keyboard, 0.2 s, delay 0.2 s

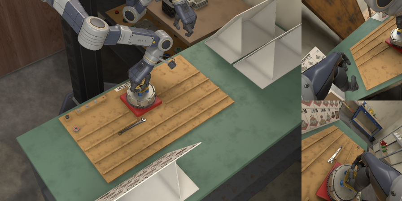R -6 1196 1067, -3 100 -2, -79 -3 -61, 3, tips 18 33 106, 19 58 109, 7 45 63, -10 43 56, -22 42 51. L 179 1101 1333, 0 100 0, -62 0 79, 24, tips 16 -20 106, 16 -74 108, 6 -44 74, -10 -40 66, -22 -39 59. Base. Camera 1303, 3 76 65, 100 -3 0

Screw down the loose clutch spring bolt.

R> a1 s1 q19 z6 thumb 0 2 0 index 0 -1 0 middle 0 0 3 ring 0 -1 6 little 0 -1 3
